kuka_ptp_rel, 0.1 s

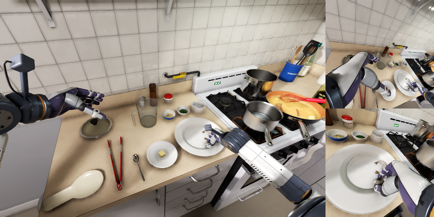R joints -14 47 5 118 22 -66 69, 472 -412 23, 22 24 -95, 74 -68 0, 13, tips 15 27 124, 15 66 126, 6 44 75, -10 40 66, -21 39 60. L joints 49 25 -24 122 -125 85 -99, 519 25 353, -2 -82 -58, -100 -3 7, 96, tips 15 12 123, 21 -106 124, 4 -106 125, -13 -107 122, -28 -104 102. Torso joints 813. Base. Camera 130 -31 618, 73 -28 -63, -36 -93 0

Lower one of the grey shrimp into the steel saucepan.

R: PTP_REL {A1 -0.13, A2 0.04, A3 0.14, A4 0.04, A5 0.08, A6 0.06, A7 -0.02}
R: GRIP(12.6)
L: PTP_REL {A1 0.04, A2 -0.04, A3 -0.05, A4 0.07, A5 -0.05, A6 0.06, A7 0.09}
